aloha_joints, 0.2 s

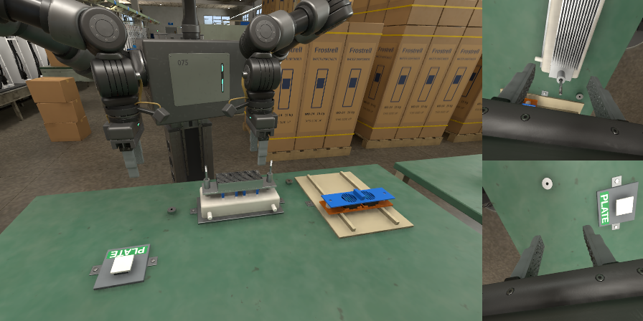R joints 128 41 -120 140 -67 16 112, 375 -273 187, 0 0 -100, 95 -30 0, 56. L joints 117 4 -108 106 -67 22 84, 458 32 188, 0 1 -100, -95 30 0, 74. Torso joints 692. Base. Camera 919 -281 472, -76 43 -48, 48 88 2
[2.047, 0.072, -1.892, 1.852, -1.174, 0.376, 1.473, 0.67, 2.238, 0.722, -2.100, 2.443, -1.162, 0.273, 1.948, 0.51, 0.692, 0.000, 0.000, 0.000]

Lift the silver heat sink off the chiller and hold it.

[1.986, -0.021, -1.877, 1.830, -1.160, 0.319, 1.549, 0.62, 2.238, 0.720, -2.100, 2.440, -1.161, 0.274, 1.948, 0.51, 0.691, 0.000, 0.000, 0.000]
